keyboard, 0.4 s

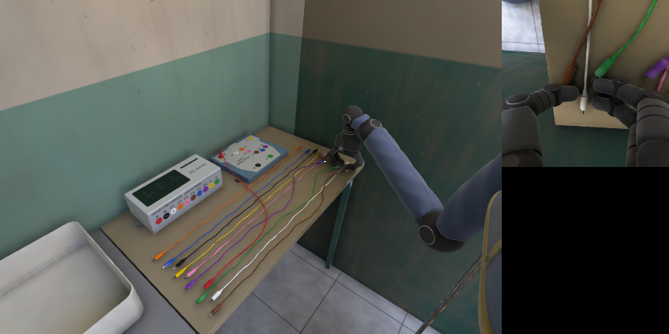R 408 773 1021, 7 100 6, -75 1 66, 19, tips 0 -21 159, 15 20 160, -15 20 160. Base. Camera 778, -1 60 80, 100 2 0

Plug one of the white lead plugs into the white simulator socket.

> d3 r4 w4 thumb 0 -1 0
